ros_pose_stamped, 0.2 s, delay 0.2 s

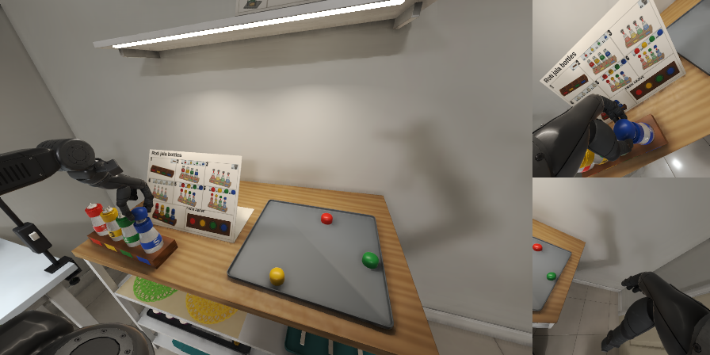R 446 -157 408, 0 0 -100, 100 0 0, 96, tips 15 -12 123, 21 106 124, 4 106 125, -13 107 122, -28 104 102. L 210 651 178, -15 -6 -99, -91 -38 16, 33, tips 16 -22 124, 24 -70 126, 6 -70 125, -10 -43 56, -22 -42 51. Base. Camera 120 61 513, 65 58 -48, 63 -77 -7
right_pose: {position: {x: 0.4461, y: -0.1573, z: 0.4084}, orientation: {x: 0.708, y: 0.706, z: 0.001, w: 0.001}}
right_gripper: {position: 0.0960}
right_thumb: {thumb_x: 0.0150, thumb_y: -0.0121, thumb_z: 0.1231}
right_index: {index_x: 0.0211, index_y: 0.1057, index_z: 0.1242}
right_middle: {middle_x: 0.0040, middle_y: 0.1063, middle_z: 0.1253}
right_ring: {ring_x: -0.0125, ring_y: 0.1067, ring_z: 0.1216}
right_little: {little_x: -0.0281, little_y: 0.1044, little_z: 0.1022}
left_pose: {position: {x: 0.2099, y: 0.6507, z: 0.1775}, orientation: {x: 0.830, y: -0.552, z: -0.044, w: 0.066}}
left_gripper: {position: 0.0332}
left_thumb: {thumb_x: 0.0158, thumb_y: -0.0215, thumb_z: 0.1244}
left_index: {index_x: 0.0237, index_y: -0.0696, index_z: 0.1259}
left_middle: {middle_x: 0.0057, middle_y: -0.0700, middle_z: 0.1251}
left_ring: {ring_x: -0.0101, ring_y: -0.0434, ring_z: 0.0558}
left_little: {little_x: -0.0217, little_y: -0.0419, little_z: 0.0506}
base: {forward: 0.0000, left: 0.0000, turn_left: 0.000}

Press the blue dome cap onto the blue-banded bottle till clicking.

right_pose: {position: {x: 0.4473, y: -0.1569, z: 0.4080}, orientation: {x: 0.708, y: 0.706, z: 0.001, w: 0.001}}
right_thumb: {thumb_x: 0.0149, thumb_y: -0.0120, thumb_z: 0.1231}
left_pose: {position: {x: 0.2092, y: 0.6503, z: 0.1661}, orientation: {x: 0.826, y: -0.549, z: -0.075, w: 0.107}}
left_gripper: {position: 0.0178}
left_thumb: {thumb_x: 0.0169, thumb_y: -0.0465, thumb_z: 0.1173}
left_index: {index_x: 0.0215, index_y: -0.0534, index_z: 0.1211}
left_middle: {middle_x: 0.0058, middle_y: -0.0611, middle_z: 0.1222}
left_ring: {ring_x: -0.0102, ring_y: -0.0437, ring_z: 0.0556}
left_little: {little_x: -0.0213, little_y: -0.0419, little_z: 0.0506}
base: {forward: 0.0001, left: 0.0000, turn_left: 0.000}
